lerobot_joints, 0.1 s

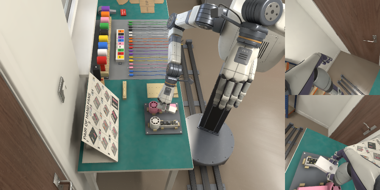R joints -43 33 0 129 10 -46 23, 296 -289 138, 2 0 -100, 100 6 2, 28, tips 15 25 124, 24 69 125, 7 69 125, -10 42 56, -22 42 51. L joints 126 -3 -82 49 -95 95 -128, 597 -68 773, 0 0 -100, -100 0 0, 96, tips 15 12 123, 21 -106 124, 4 -106 125, -13 -107 122, -28 -104 102. Torso joints 875. Base. Camera 1110 -102 1342, -55 -23 -80, -41 91 2
{"right_j1.pos": -42.8, "right_j2.pos": 32.7, "right_j3.pos": 0.5, "right_j4.pos": 129.2, "right_j5.pos": 9.8, "right_j6.pos": -46.2, "right_j7.pos": 22.8, "right_grip.pos": 30, "right_thumb_x.pos": 15.1, "right_thumb_y.pos": 25.2, "right_thumb_z.pos": 124.1, "right_index_x.pos": 23.9, "right_index_y.pos": 68.5, "right_index_z.pos": 125.3, "right_middle_x.pos": 7.0, "right_middle_y.pos": 68.7, "right_middle_z.pos": 125.1, "right_ring_x.pos": -9.9, "right_ring_y.pos": 41.9, "right_ring_z.pos": 56.1, "right_little_x.pos": -22.0, "right_little_y.pos": 41.6, "right_little_z.pos": 50.8, "left_j1.pos": 126.5, "left_j2.pos": -3.2, "left_j3.pos": -82.4, "left_j4.pos": 49.2, "left_j5.pos": -95.4, "left_j6.pos": 95.4, "left_j7.pos": -127.9, "left_grip.pos": 100, "left_thumb_x.pos": 15.0, "left_thumb_y.pos": 12.0, "left_thumb_z.pos": 123.1, "left_index_x.pos": 21.1, "left_index_y.pos": -105.6, "left_index_z.pos": 124.2, "left_middle_x.pos": 4.0, "left_middle_y.pos": -106.2, "left_middle_z.pos": 125.3, "left_ring_x.pos": -12.6, "left_ring_y.pos": -106.9, "left_ring_z.pos": 121.5, "left_little_x.pos": -28.2, "left_little_y.pos": -104.4, "left_little_z.pos": 102.2, "t1.pos": 874.9, "forward.pos": 0.0, "left.pos": 0.0, "turn_left.pos": 0.0}

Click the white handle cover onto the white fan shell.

{"right_j1.pos": -33.5, "right_j2.pos": 38.8, "right_j3.pos": -9.5, "right_j4.pos": 124.1, "right_j5.pos": 15.4, "right_j6.pos": -43.7, "right_j7.pos": 16.0, "right_grip.pos": 14, "right_thumb_x.pos": 19.0, "right_thumb_y.pos": 59.5, "right_thumb_z.pos": 110.6, "right_index_x.pos": 21.5, "right_index_y.pos": 50.9, "right_index_z.pos": 119.5, "right_middle_x.pos": 5.8, "right_middle_y.pos": 51.9, "right_middle_z.pos": 118.3, "right_ring_x.pos": -10.0, "right_ring_y.pos": 41.7, "right_ring_z.pos": 56.3, "right_little_x.pos": -21.3, "right_little_y.pos": 40.8, "right_little_z.pos": 51.4, "left_j1.pos": 126.5, "left_j2.pos": -3.2, "left_j3.pos": -82.4, "left_j4.pos": 49.2, "left_j5.pos": -95.4, "left_j6.pos": 95.4, "left_j7.pos": -127.9, "left_grip.pos": 100, "left_thumb_x.pos": 15.0, "left_thumb_y.pos": 12.0, "left_thumb_z.pos": 123.1, "left_index_x.pos": 21.1, "left_index_y.pos": -105.6, "left_index_z.pos": 124.2, "left_middle_x.pos": 4.0, "left_middle_y.pos": -106.2, "left_middle_z.pos": 125.3, "left_ring_x.pos": -12.6, "left_ring_y.pos": -106.9, "left_ring_z.pos": 121.5, "left_little_x.pos": -28.2, "left_little_y.pos": -104.4, "left_little_z.pos": 102.2, "t1.pos": 874.9, "forward.pos": -0.1, "left.pos": -0.1, "turn_left.pos": 0.0}
